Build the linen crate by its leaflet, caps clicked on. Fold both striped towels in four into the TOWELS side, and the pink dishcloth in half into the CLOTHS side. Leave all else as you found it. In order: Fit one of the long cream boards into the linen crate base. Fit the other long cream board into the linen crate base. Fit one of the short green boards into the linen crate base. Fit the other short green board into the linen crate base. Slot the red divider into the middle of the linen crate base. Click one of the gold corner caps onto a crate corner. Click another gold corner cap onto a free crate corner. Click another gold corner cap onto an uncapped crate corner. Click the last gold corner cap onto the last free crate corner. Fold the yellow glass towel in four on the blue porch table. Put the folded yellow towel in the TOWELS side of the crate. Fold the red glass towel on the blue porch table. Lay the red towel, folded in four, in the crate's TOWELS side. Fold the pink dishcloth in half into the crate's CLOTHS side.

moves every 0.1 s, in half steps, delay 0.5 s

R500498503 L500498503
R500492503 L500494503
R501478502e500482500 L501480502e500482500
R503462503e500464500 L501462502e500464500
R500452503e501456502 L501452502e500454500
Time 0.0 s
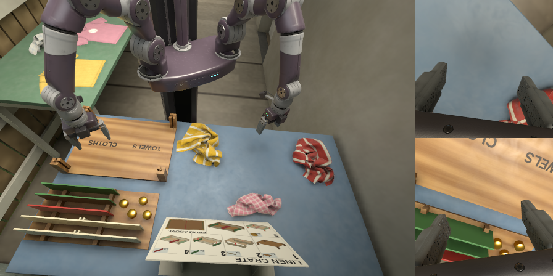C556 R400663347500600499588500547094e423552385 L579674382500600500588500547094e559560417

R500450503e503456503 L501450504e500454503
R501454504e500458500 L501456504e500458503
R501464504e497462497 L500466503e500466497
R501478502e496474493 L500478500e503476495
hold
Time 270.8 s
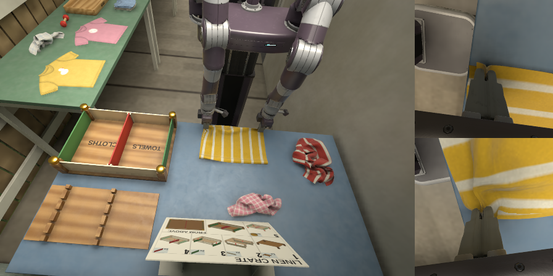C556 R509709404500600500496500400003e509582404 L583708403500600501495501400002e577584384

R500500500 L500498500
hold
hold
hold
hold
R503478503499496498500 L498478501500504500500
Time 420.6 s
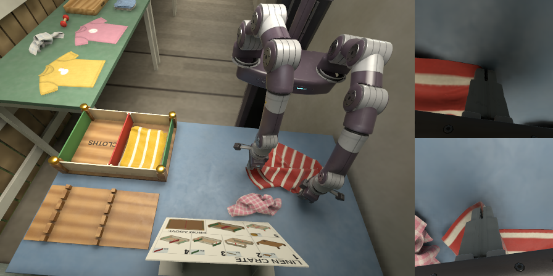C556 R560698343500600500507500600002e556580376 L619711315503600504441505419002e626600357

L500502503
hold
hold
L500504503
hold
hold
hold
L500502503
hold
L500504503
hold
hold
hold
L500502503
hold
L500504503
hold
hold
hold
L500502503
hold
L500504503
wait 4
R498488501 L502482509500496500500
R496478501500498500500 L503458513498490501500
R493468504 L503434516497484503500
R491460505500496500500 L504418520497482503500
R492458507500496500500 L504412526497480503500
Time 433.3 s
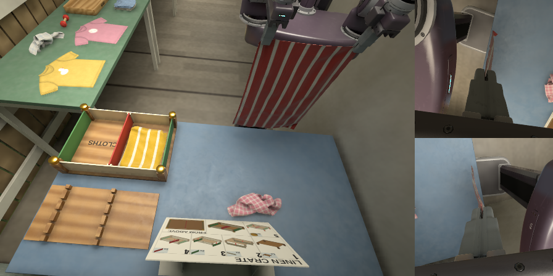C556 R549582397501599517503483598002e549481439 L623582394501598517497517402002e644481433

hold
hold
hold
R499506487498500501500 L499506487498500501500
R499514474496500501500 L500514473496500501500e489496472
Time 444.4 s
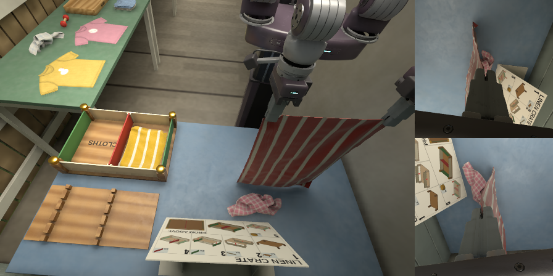C556 R547597331500600490504510599002e548500393 L621593328500600490497490401002e633493388

R500530540503500500500 L502530538504500499500
R502532538503500500500 L502532538503500500500
R503532540503500500500 L502532541
R503532540 L502532541503500500500
R502532541503500500500 L500532540
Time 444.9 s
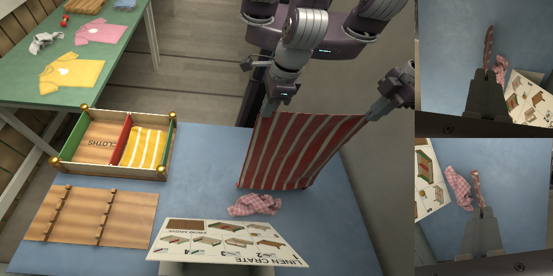C556 R547605343500600497504503600002e548500394 L621601340500600497497497400002e632493389

R500532540 L502532538
R500532537 L502532538
R502532536 L500532537
R502534538 L500532537
R503534540 L502534538
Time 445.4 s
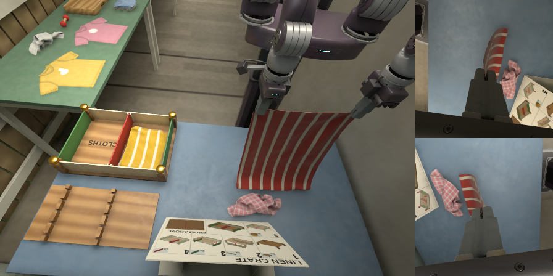C556 R548614353500600499504501600002e548501394 L622611350500600499497499400002e631495388

R502534538 L502534538
R502534538 L502534538
R503534537 L502534538
R503534537 L502532536
R500534537 L503532537
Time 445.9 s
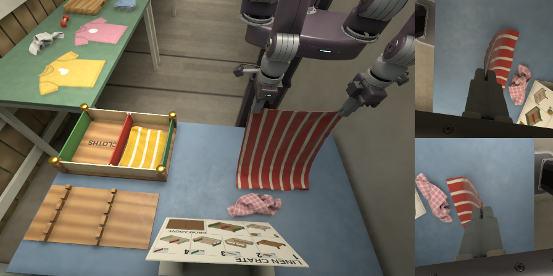C556 R548624363499600500504500600002e548504393 L622621360500600499497499400002e629499387

R502534538 L502534538
R502534538499500498500e502514496 L500534537e482528476
R502534538 L500534537
R502534538 L500534537
R502534536 L503534537
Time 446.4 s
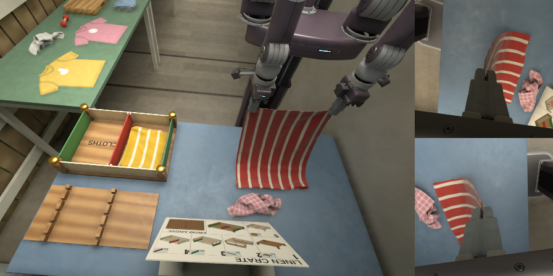C556 R548634373499600500504500600002e548510390 L622630370500600499497499400002e626505383

R502534538 L502534538
R502534538 L502534538
R502534538 L502534538
R502534536 L502532538
R502532536 L502530536
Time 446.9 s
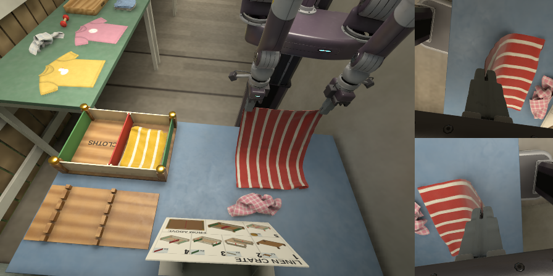C556 R548644383500600499504501600002e548518387 L623641380500600499497499400002e621514378

R502526530 L502526527
R502516520 L502516520
R501506510 L501508513
Re500510457 Le496504501
L501498502
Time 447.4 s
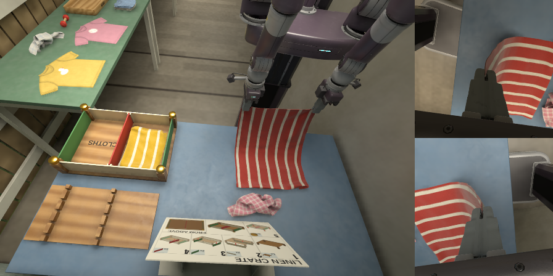C556 R549654392500600499504501600002e549528384 L623651390500600499497499400002e615526376

hold
hold
hold
hold
hold
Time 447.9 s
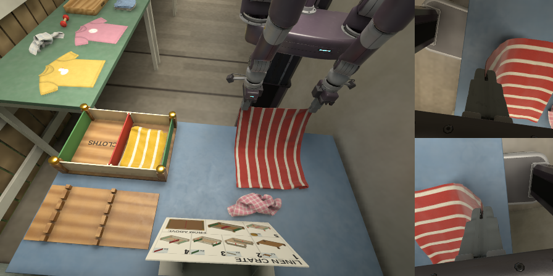C556 R549657395500600499504501600002e549532379 L623653392500600499497499400002e614529376

hold
hold
hold
hold
hold
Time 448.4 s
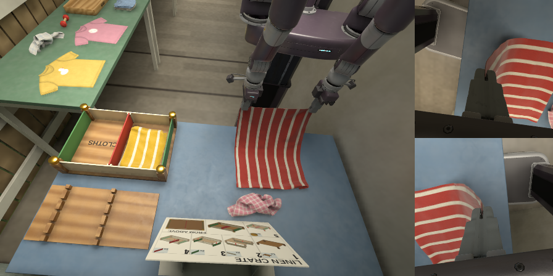C556 R549657395500600499504501600002e549532379 L623653392500600499497499400002e614529376

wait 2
R500492503503500500500 L500492503502500499500
R500484503 L500484503503500500500
R500476503 L498476501
R500472503503500500500 L500472503503500500500
R498470504 L498470504
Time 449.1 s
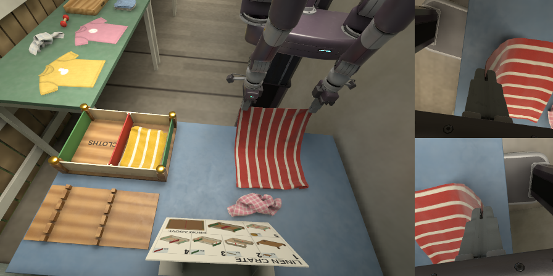C556 R549657395500600499504501600002e549532379 L623653392500600499497499400002e614529376

R498468501503500500500 L498468504503500500500
R498468501 L498468504503500500500
R498470501503498500500 L498470501503500500500
R500470503 L498472501503500500500e513468523
R500470503503500500500 L500472503503500500500
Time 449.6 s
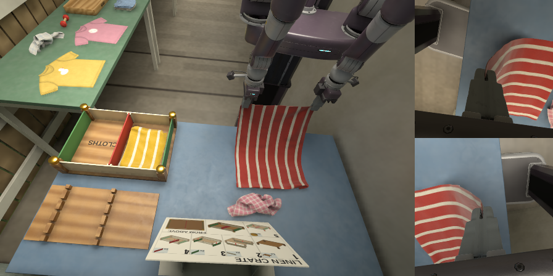C556 R549651395500600502504498600002e548525381 L623648393500600502497502400002e615521378

R498476504 L500476506
R498484504503500500500 L500482503502500499500
R501492502
hold
R500498500
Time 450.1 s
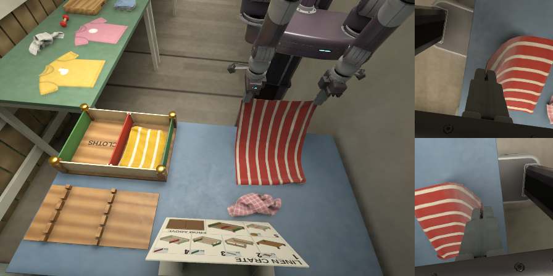C556 R548643395500600504503496600002e548516385 L622639392500600504497504400002e619512384

hold
L500498503
hold
hold
hold
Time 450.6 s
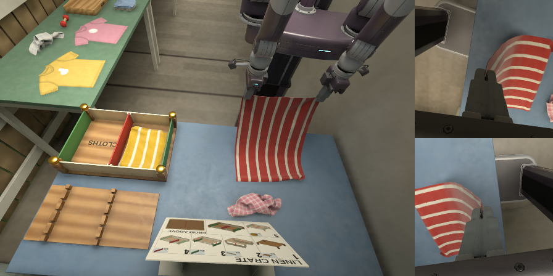C556 R548640395500600505504495600002e548514387 L622636393500600505497505400002e619510385

hold
R501498504
hold
hold
hold
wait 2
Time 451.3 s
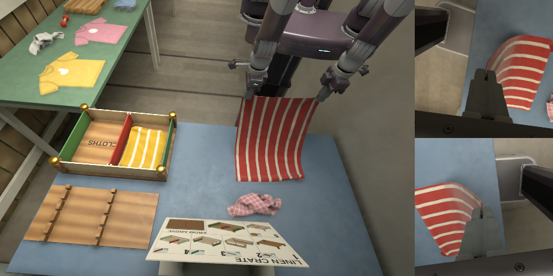C556 R548640395500600505504495600002e548514387 L622636393500600505497505400002e619510385

R500482497499500498500 L502482499
R500464494497500500500 L500464494497500500500
R501446492496500501500 L502446493496500501500
R502434490494500500500 L502434490496500501500
R502428487494500500500 L502430487494500500500
R500428484496500501500e504440577 L501430486494500500500
R500430484496500501500e502448581 L501430486494500500500e532442557
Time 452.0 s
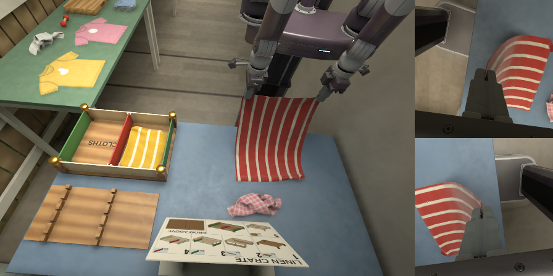C556 R548637395500600504504496600002e548510390 L622634392500600504497504400002e620505388

R500430484496500501500e502452572 L500432484494500500500e545456588
R502430487496500501500e502456572 L501430489496500501500e549468598
R504426489494500500500e502462572 L502428490496500501500e545474591
R502428490 L502428490496500498500
R501430492497500500500 L501428489
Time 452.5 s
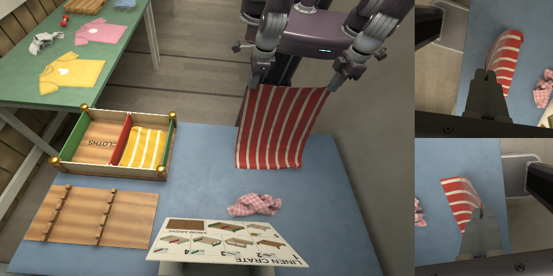C556 R548619391500600499504501600002e548493409 L622615388500600499497499400002e628488401

R499428490 L501428489497500500500
R499428490498500501500 L499430490
R501428492498500501500 L501428492497500500500
R501430492497500500500 L501430492
R502444493 L500444494
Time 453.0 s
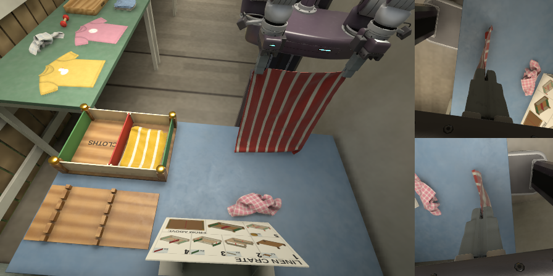C556 R549599388500600494504506600002e549482429 L623596385500600494497494400002e640481425

R500462494 L500462494499500498500
R500480494 L500482494
hold
hold
L500498500
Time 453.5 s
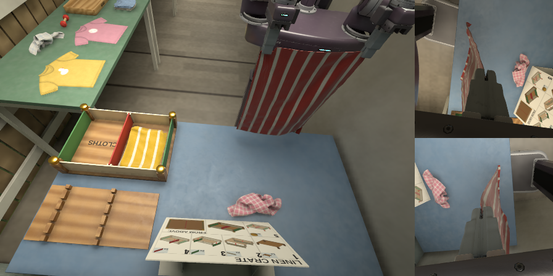C556 R549580386500600491504509600002e549479444 L623576383499600491497491400002e647479439

hold
hold
hold
hold
hold
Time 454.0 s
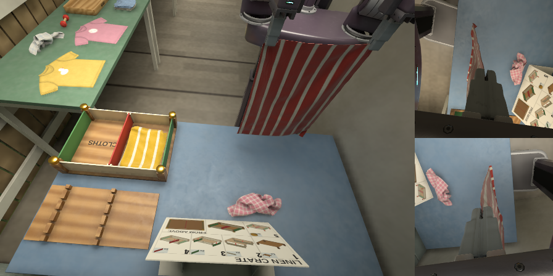C556 R549577385500600492504508600002e549479445 L623573382500600491497491400002e647479440

hold
R499500498
hold
R499498498498500501500
R500498500
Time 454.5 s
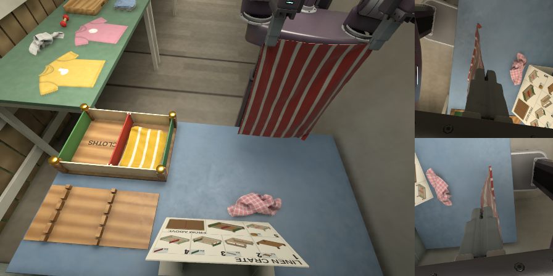C556 R549577385500600492504508600002e549479445 L623573382500600491497491400002e647479441

hold
hold
hold
hold
hold
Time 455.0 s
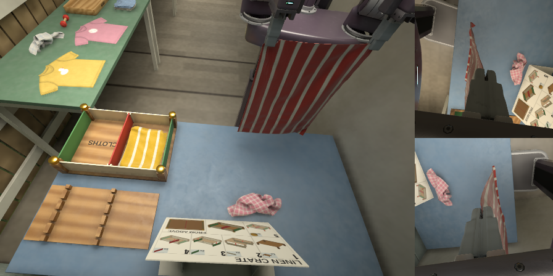C556 R549577385499600491504509600002e549479445 L623573382500600491497491400002e647479440

hold
hold
hold
hold
hold
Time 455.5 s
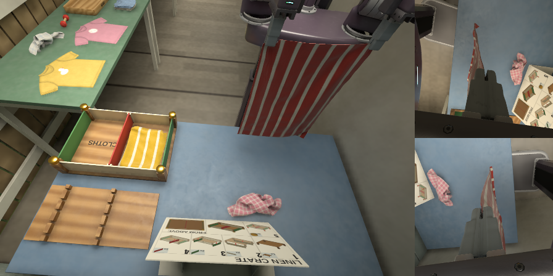C556 R549577385499600491504509600002e549479445 L623573382500600491497491400002e647479440

hold
hold
hold
hold
hold
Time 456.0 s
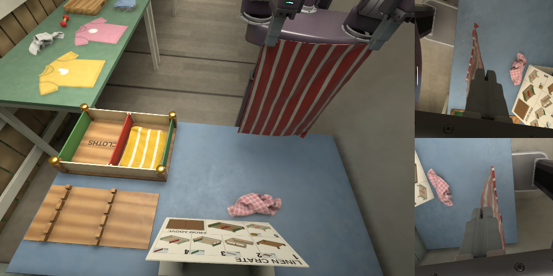C556 R549577385499600491504509600002e549479445 L623573382500600491497491400002e647479440

hold
hold
hold
hold
hold
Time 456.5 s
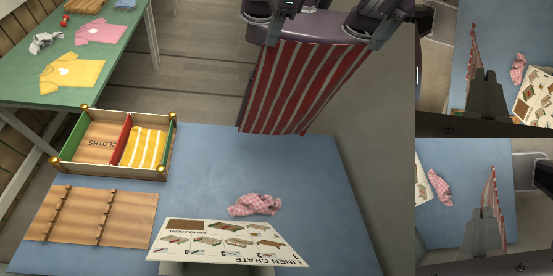C556 R549577385499600491504509600002e549479445 L623573382500600491497491400002e647479440

hold
hold
hold
hold
hold
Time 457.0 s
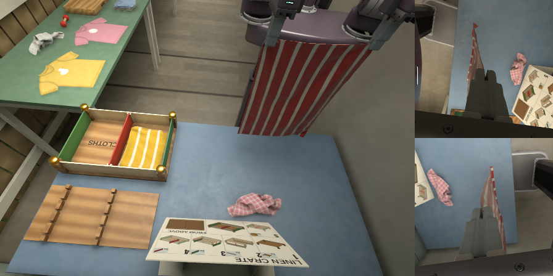C556 R549577385499600491504509600002e549479445 L623573382500600491497491400002e647479440

hold
hold
hold
hold
hold
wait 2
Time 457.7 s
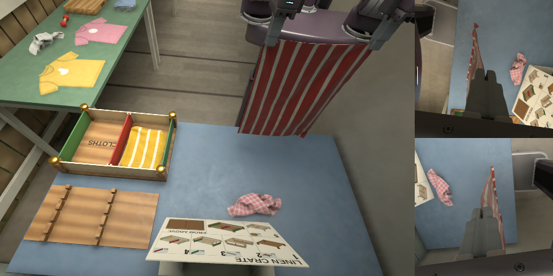C556 R549577385499600491504509600002e549479445 L623573382500600491497491400002e647479440

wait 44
B498500500
B488498500
B473496500
B460495500
B452494500
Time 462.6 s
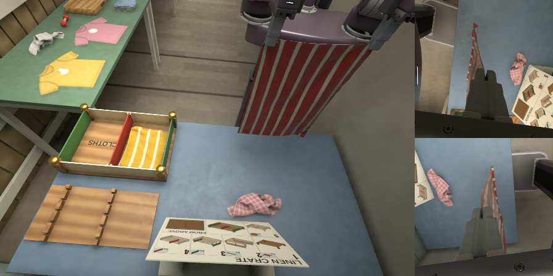C556 R549577385499600491504509600002e549479445 L623573382500600491497491400002e647479440

B449493500
B453493500
B461495500
B473497500
B489498500
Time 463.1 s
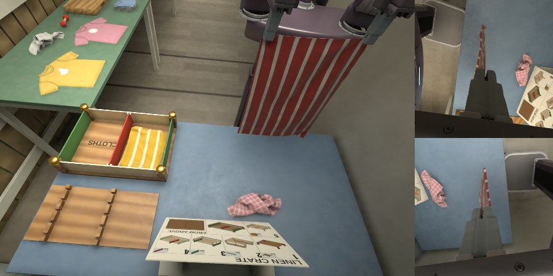C556 R549577400499600491504509600002e549479463 L624573398500600491497491400002e649479458

hold
hold
hold
hold
hold
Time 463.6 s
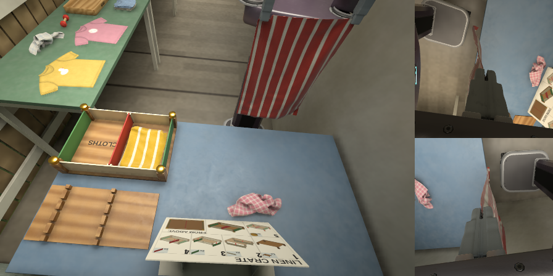C556 R550576421499600491504509599002e550479479 L624573418500600491497491400002e648479474

hold
hold
hold
hold
hold
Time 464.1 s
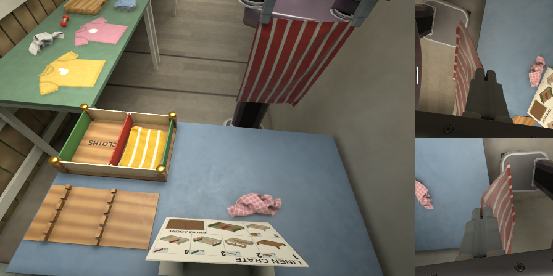C556 R550577419499600491504509600002e550479479 L624573417500600491497491400002e649479475

hold
R500502503 L500502503
R500512503e500512500 L500512503e500512500
R500524500e500528503 L500524500e501528502
R502536499e500538503 L500536497e501540502
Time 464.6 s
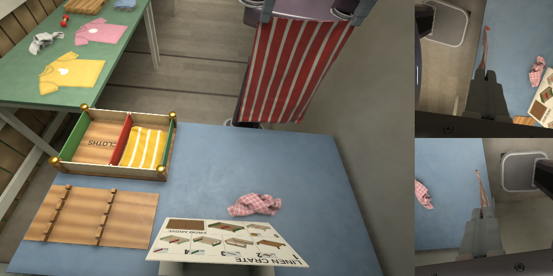C556 R550577419499600491504509600002e550479479 L624573416500600491497491400002e649479475

R500548500e500542497 L500546500e499542498
R499550498e500544494 L500550500e499542496
R499544498e500542497 L500546500e497542497
R500540500e500542500 L500540500e500542500
R501542502e500542500 L500540500e500542500
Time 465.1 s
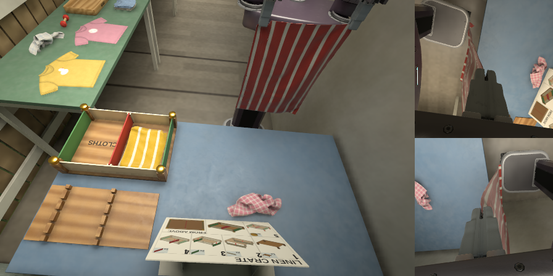C556 R550582419499600491504509600002e550484479 L624578417500600491497491400002e648484475

R501540502e500542503 L500540500e501542502
R500540500e500542503 L500540500e501542502
R500540500e500542503 L500540500e501542502
R500542500e500542500 L500542500e500542500
R500542500e500542500 L500542500e500542500
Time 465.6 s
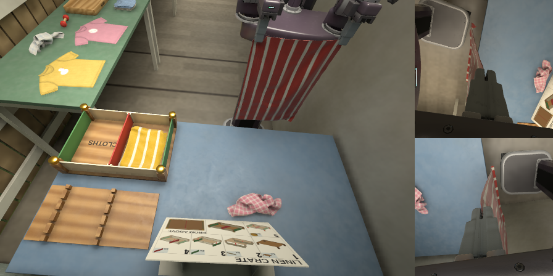C556 R550595419499600491504509600002e550496478 L624592417500600491497491400002e648496474

R500534500e500542506 L500534500e502542506
R500522500e499536511 L501522502e504538510
Le502520506
L498502501
hold
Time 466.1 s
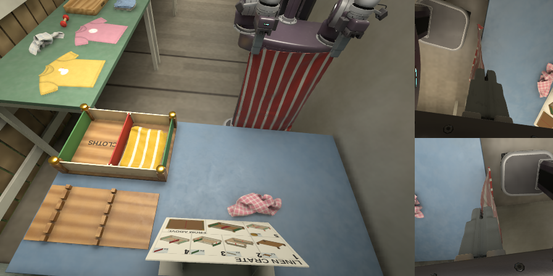C556 R550607419499600491504509600002e550508478 L624604417500600491497491400002e648508474

R500502500
hold
hold
hold
hold
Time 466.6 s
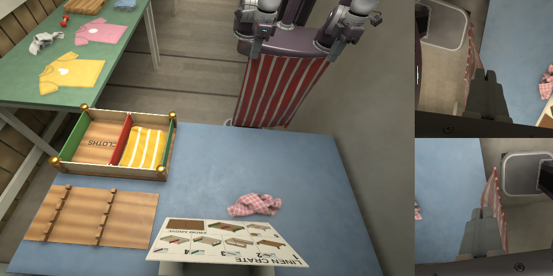C556 R550610419499600491504509600002e550513480 L624607417500600491497491400002e649513475

hold
hold
hold
hold
hold
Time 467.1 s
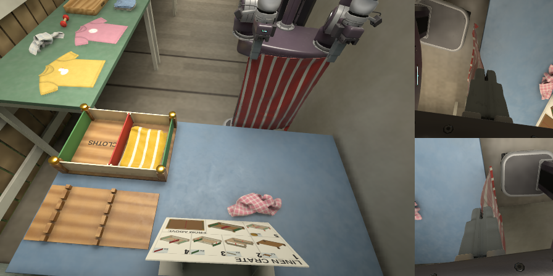C556 R550610419499600491504509600002e550513480 L624607417500600491497491400002e648513475

hold
hold
hold
hold
hold
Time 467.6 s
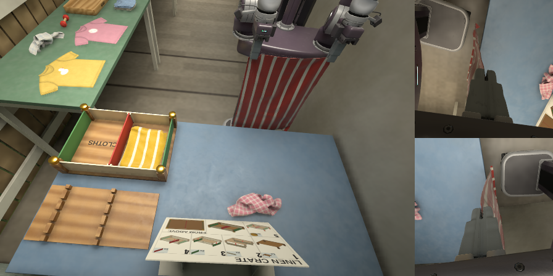C556 R550610419499600491504509600002e550513480 L624607417500600491497491400002e648513475

hold
hold
B506501500
B519502500
B534504499
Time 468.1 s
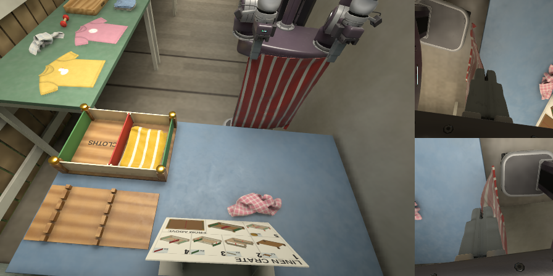C556 R550610419499600491504509600002e550513480 L624607417500600491497491400002e648513475

B545506499
B551507499
B550506500
B543505500
B530504499
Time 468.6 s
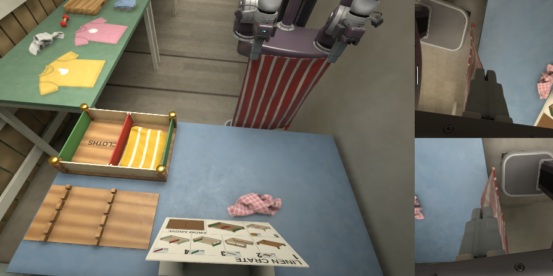C556 R550610413499600490504510599002e550513471 L623606411500600490497490401002e648513466

R499496517 B514502499
hold
hold
L500498503
hold
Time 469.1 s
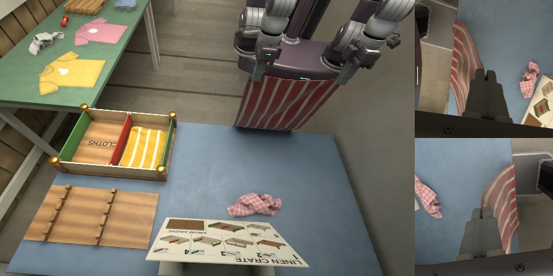C556 R548611385499600492504508600002e549513448 L622607382500600492497492400002e647513443

hold
hold
hold
hold
hold
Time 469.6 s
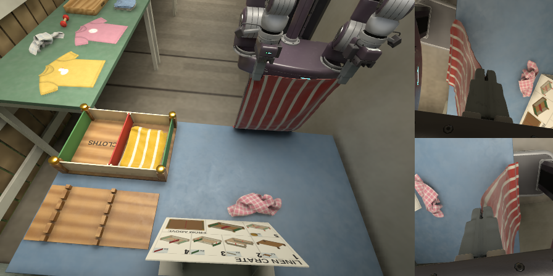C556 R548610387499600491504509599002e548513447 L622607385500600491497491400002e647513442

hold
hold
hold
hold
hold
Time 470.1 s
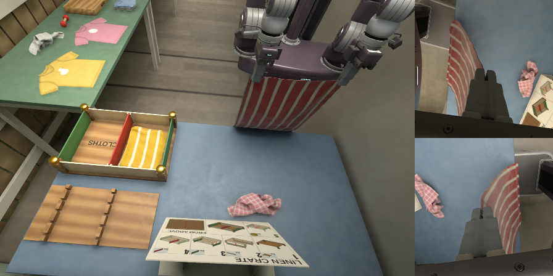C556 R548610387499600491504509600002e548513447 L622607384500600491497491400002e647513442

hold
hold
hold
hold
R501506489 L501506489
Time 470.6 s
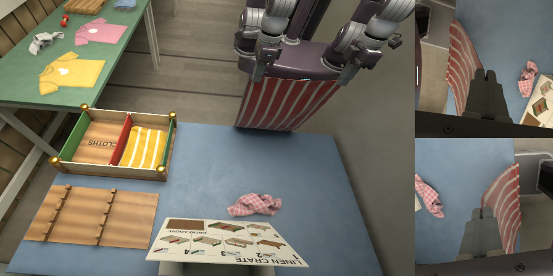C556 R548610386499600491504509600002e548513447 L622607384500600491497491400002e647513442

R500514476 L500514476
R498522462 L500522463503500500500
R499528453502500499500 L499526453
R499530450 L499528450
R499528450500498500500 L500528452500500500500
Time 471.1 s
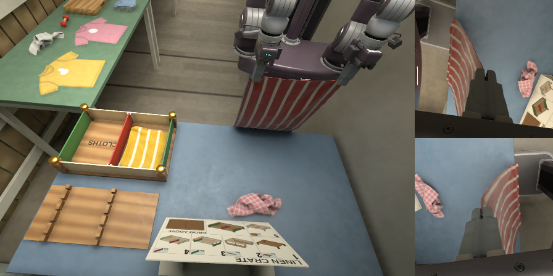C556 R548611386499600491504509600002e548513445 L622607383500600491497491400002e646513440

R502528453500498500500 L502526453500500500500
R502528453 L500528455500500500500
R500528452500500500500 L499528453500500500500
R499528453 L500526452500500500500
R499526453500500500500 L500526452
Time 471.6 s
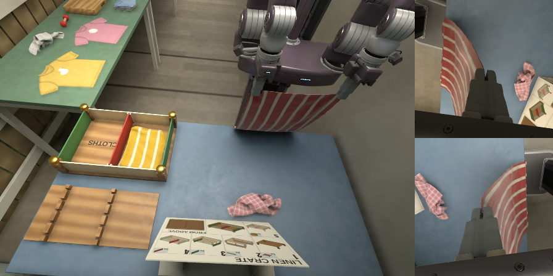C556 R548618373500600493504507600002e548515428 L622615371500600493497493400002e640512424

R499524453 L499524453500500500500
R499524453500498500500 L499524453
R499524453 L499522453500500500500
R499522453502500499500 L499520453502500499500
R499520453 L499520450
